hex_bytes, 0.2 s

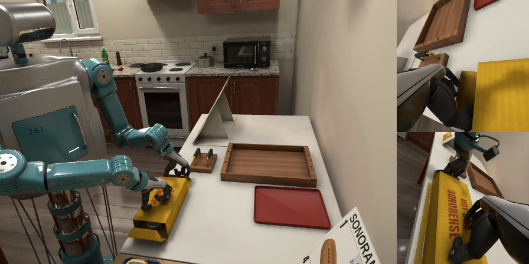R -179 610 764, 1 100 0, 74 -1 67, 29, tips 16 16 107, 16 77 108, 6 43 74. L -135 649 963, -23 96 -14, -83 -26 -49, 29, tips 16 -17 107, 16 -80 108, 6 -43 75. Base. Camera 670, -3 41 91, 100 7 0

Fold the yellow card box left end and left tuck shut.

800800800800800800A9881680680180080080080080080082D85476162A7E781BB948008008008008157FF800800800800800800
